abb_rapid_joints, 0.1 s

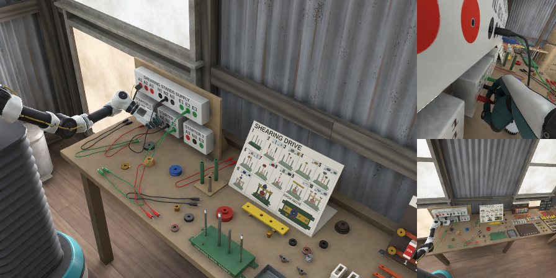R joints 40 7 47 -50 -70 116, 623 -448 76, 44 -28 -85, -19 -96 22, 0, tips 16 37 105, 18 59 108, 6 45 63, -10 43 56, -22 42 50. Torso joints 397. Base. Camera -726 -1572 1271, 68 43 -59, 53 -85 0
MoveAbsJ [40.0,7.5,46.7,-50.1,-70.2,115.8], vmax, fine, tool0;
g_MoveTo 0.0;
Set_thumb [15.6,37.5,105.3];
Set_index [18.0,59.2,108.3];
Set_middle [6.4,45.1,62.9];
Set_ring [-10.0,42.7,56.1];
Set_little [-21.9,41.9,50.4];
Set_torso [396.6];
Set_base [0.0,0.0,0.0];

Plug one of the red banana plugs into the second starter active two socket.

MoveAbsJ [38.3,7.4,49.8,-49.6,-71.1,114.6], vmax, fine, tool0;
g_MoveTo 1.0;
Set_thumb [15.2,35.5,105.3];
Set_index [17.8,61.3,108.4];
Set_middle [6.4,45.1,62.8];
Set_ring [-10.1,42.8,56.0];
Set_little [-21.5,41.9,50.3];
Set_base [-0.2,-0.1,0.0];
